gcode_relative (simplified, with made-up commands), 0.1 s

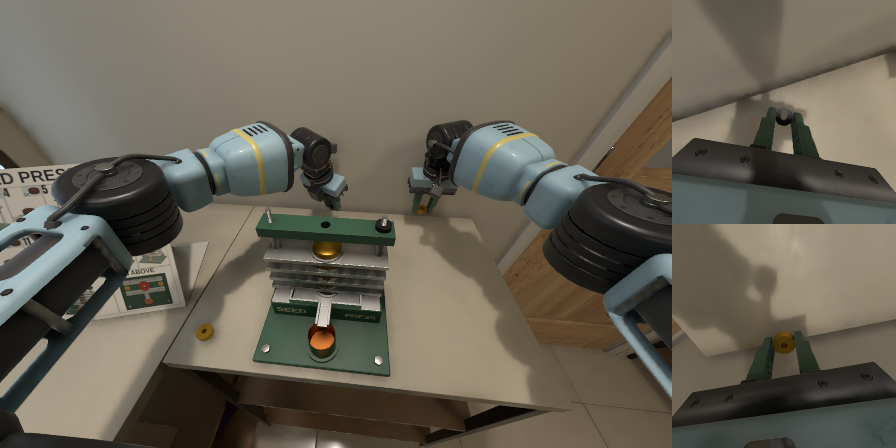R 721 -192 58, 13 0 -99, 0 100 0, 28. L 714 62 60, 32 -19 -93, -51 -86 0, 23. Base. Head 5 42. Camera 200 7 450, 74 7 -67, 9 -100 0

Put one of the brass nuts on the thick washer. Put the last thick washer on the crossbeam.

T1 G91 G1 X0.0 Y0.0 Z0.0 A0.0 B0.0 C0.0 S18.9
T2 G91 G1 X-12.6 Y3.2 Z12.4 A0.0 B0.0 C-0.7 S12.3
